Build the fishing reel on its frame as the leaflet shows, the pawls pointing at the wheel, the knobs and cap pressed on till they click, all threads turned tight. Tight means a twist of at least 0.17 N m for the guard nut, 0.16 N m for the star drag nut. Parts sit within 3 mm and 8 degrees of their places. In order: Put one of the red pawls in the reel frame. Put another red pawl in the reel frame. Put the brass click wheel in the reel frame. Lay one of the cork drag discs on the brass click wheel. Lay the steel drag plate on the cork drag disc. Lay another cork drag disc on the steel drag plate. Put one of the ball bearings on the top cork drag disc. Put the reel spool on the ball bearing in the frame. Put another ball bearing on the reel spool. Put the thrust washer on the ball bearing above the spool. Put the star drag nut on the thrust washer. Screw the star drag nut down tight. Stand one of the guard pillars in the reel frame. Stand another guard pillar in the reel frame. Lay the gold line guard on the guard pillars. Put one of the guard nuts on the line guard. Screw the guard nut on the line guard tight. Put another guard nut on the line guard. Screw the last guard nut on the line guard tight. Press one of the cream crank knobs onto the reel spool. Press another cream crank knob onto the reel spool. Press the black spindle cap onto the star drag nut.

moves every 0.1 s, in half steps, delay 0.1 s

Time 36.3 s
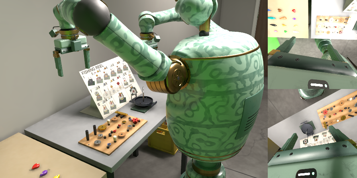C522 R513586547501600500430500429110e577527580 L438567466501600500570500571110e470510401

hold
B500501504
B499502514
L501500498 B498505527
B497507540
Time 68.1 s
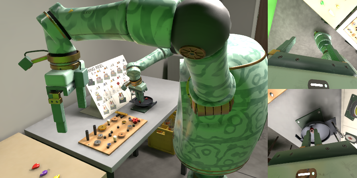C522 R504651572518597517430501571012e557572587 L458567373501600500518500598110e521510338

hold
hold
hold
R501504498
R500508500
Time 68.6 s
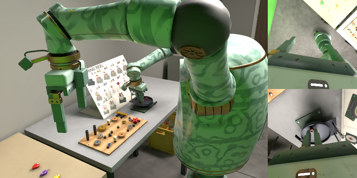C522 R504652572518597517430501571012e557572587 L458567373501600500518500598110e521510338

R500508500
R500506500
hold
hold
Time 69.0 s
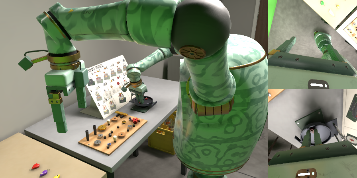C522 R504654572518597517430501571012e557572587 L458567373501600500518500598110e521510338

hold
R500502500500500500510
R500502500500500500506
hold
hold
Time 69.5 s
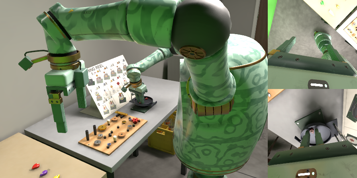C522 R504654572518597517430501571018e556572587 L458567373501600500518500598110e521510338

R501498498
hold
hold
hold
R500482500
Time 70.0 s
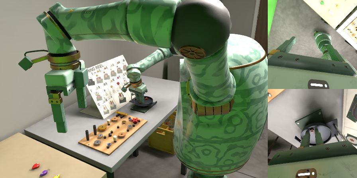C522 R504654572518597517430501571018e557572587 L458567373501600500518500598110e521510338

R494464494499500502500
R471466466491498506500
R447478437484496511533
R430490419479494515500
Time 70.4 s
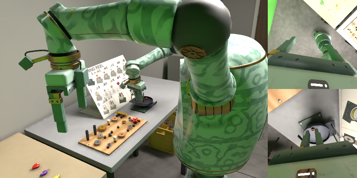C522 R500648567515598513429501570018e556571587 L458566373501600500518500598110e521510338

R426498415478494517500
R424502414479492520500
R424502414479492520500
R425502412477494519500
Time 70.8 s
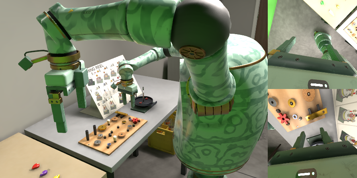C522 R484648549502600498425503566051e546575584 L458567373501600500518500598110e521510338

R424500414477494519500
R426500415479494520500
R424500414480494521500
R425500412479494520500
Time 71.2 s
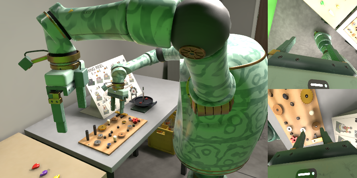C522 R468648531490598483422503563051e536580579 L458567373501600500518500598110e521510338

R426500415479494520500
R432506423481494519500
R444514435485496517500
R467522461491498511500
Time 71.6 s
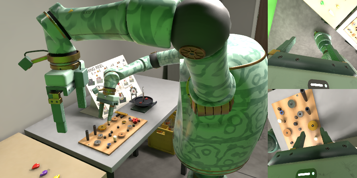C522 R453649514479593469419501559051e526587572 L458567373501600500518500598110e521510338

R487524487
R498516499
R502506501
hold
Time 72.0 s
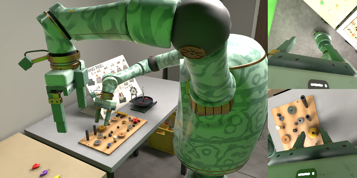C522 R450652510476591466419500558051e524591568 L458567373501600500518500598110e521510338

hold
hold
R500508500500502500500
R502516501500504500500
R502522501500504500500
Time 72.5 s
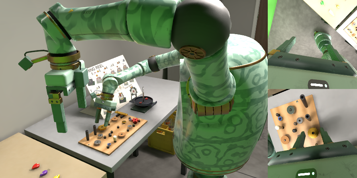C522 R450654511476591466419500559051e524591568 L458567373501600500518500598110e521510338

R502522501
R500516500
R500510500
hold
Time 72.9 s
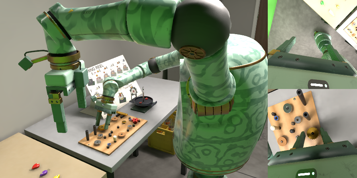C522 R450658511475591466420500560051e524593567 L458567373501600500518500598110e521510338

hold
R500500500500500500485
hold
hold
